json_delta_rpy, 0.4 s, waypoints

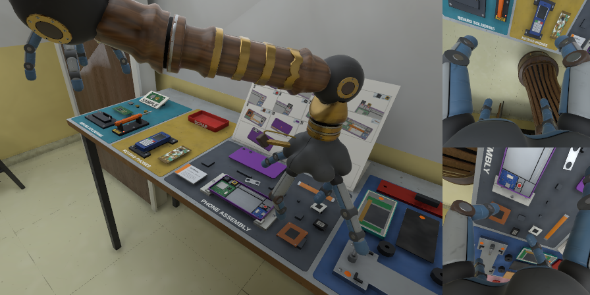R 453 -331 57, 0 0 -100, 71 -71 0, 89, tips 0 -61 179, 146 0 157, 0 48 179, -146 0 158. L 523 267 269, 0 0 -100, 61 -79 0, 195, tips 0 110 179, 110 0 179, 0 -110 179, -110 0 179. Camera -20 -267 469, 82 23 -53, 29 -96 3

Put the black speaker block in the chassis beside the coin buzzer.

{"right": {"position": {"x": -2.9, "y": -23.3, "z": 1.3}, "rotation": {"roll": 0.0, "pitch": 0.3, "yaw": 6.1}, "grip": 0.26, "thumb": {"thumb_x": 0.0, "thumb_y": 20.9, "thumb_z": 0.0}, "index": {"index_x": 0.1, "index_y": 0.0, "index_z": -0.1}, "middle": {"middle_x": 0.0, "middle_y": -20.4, "middle_z": 0.1}, "ring": {"ring_x": 0.1, "ring_y": 0.0, "ring_z": 0.1}}}
